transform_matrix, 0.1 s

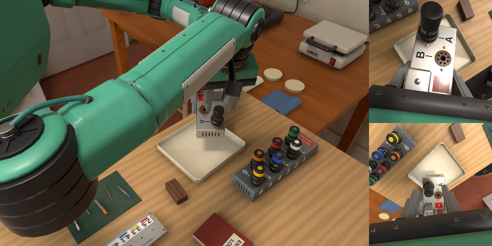R 621 -40 221, -6 16 -98, -96 -29 1, 44. L 592 68 110, 4 -42 -91, -99 -14 2, 70. Camera 621 -558 650, -11 72 -69, 99 14 -1
right matrix: 0.281 -0.958 -0.061 0.621 -0.944 -0.287 0.164 -0.040 -0.175 0.012 -0.985 0.221; gripper: 0.044
left matrix: 0.140 -0.989 0.039 0.592 -0.897 -0.143 -0.417 0.068 0.419 0.023 -0.908 0.110; gripper: 0.070

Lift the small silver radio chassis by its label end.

right matrix: 0.125 -0.990 -0.060 0.616 -0.974 -0.134 0.184 -0.034 -0.190 0.035 -0.981 0.210
left matrix: 0.263 -0.958 0.117 0.575 -0.865 -0.288 -0.411 0.046 0.427 0.007 -0.904 0.116; gripper: 0.060
